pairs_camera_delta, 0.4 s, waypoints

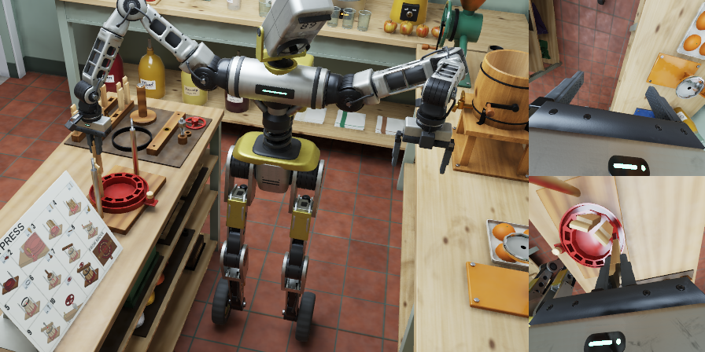R -542 -86 1880, -5 80 60, -95 -22 21, 13. L 393 -30 1489, -5 80 60, 98 16 -13, 110. Base. Camera 1273, 5 -80 -60

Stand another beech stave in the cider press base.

R: position x=+0 y=+16 z=+2 rotation rx=-0.2 ry=-0.1 rz=+0.1 grip=-13 | L: position x=+0 y=+0 z=+0 | base forward=+0 left=+0 turn_left=+0.0
